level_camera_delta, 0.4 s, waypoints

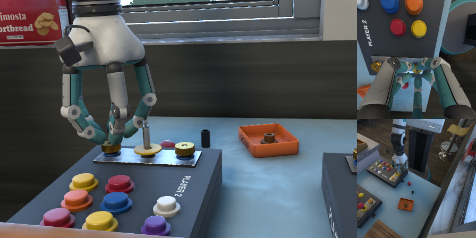R -98 165 517, 0 100 0, -44 0 90, 25, tips 0 -20 144, 18 -10 143, 14 15 144, -9 19 144, -20 -4 144. Base. Camera 1050, -1 28 96, 100 5 0

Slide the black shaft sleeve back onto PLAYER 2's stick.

R523462528500500500511t500495502i507502503m501506502r495502502l495496502
